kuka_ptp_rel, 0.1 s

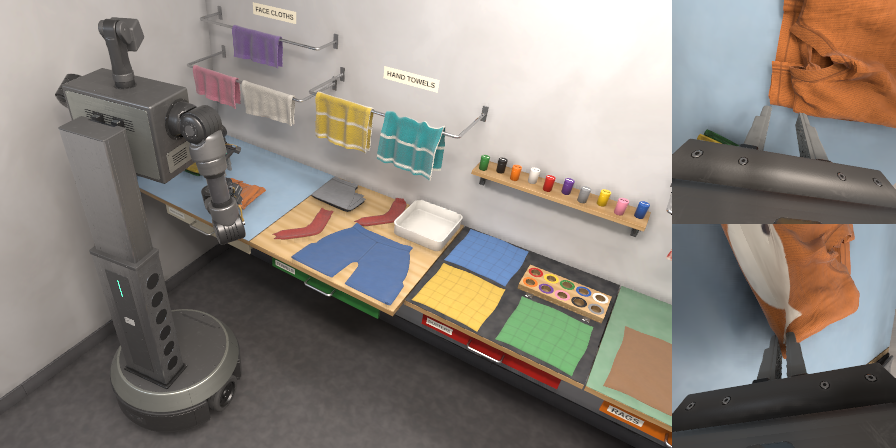R joints -4 14 -49 106 39 -60 -78, 411 -120 809, 57 7 -82, 82 -3 57, 8. L joints 35 -4 -27 63 -63 -81 -2, 565 41 854, 19 -1 -98, -98 4 -19, 34. Torso joints 881. Base. Camera -1122 -1258 2112, 73 32 -60, 42 -91 3

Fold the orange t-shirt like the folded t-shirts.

R: PTP_REL {A1 0.06, A2 -0.06, A3 -0.05, A4 -0.06, A5 0.09, A6 -0.03, A7 -0.07}
R: GRIP(7.3)
L: PTP_REL {A1 -0.91, A2 -0.81, A3 0.69, A4 2.64, A5 -1.20, A6 -1.88, A7 0.99}
L: GRIP(73.9)
